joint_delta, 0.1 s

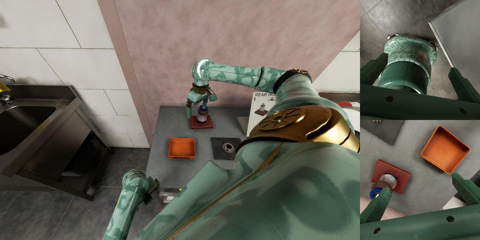R joints 38 80 -40 112 116 -109 63, 368 -435 275, 0 0 -100, 0 100 0, 110. L joints 14 -2 -55 91 51 -123 98, 284 -28 45, 0 0 -100, 0 -100 0, 110. Torso joints 438. Base. Camera 94 -55 695, 50 -47 -73, -69 -73 0

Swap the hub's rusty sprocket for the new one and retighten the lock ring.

R499499499470495508512500 L501500500498499501500500 B500500500
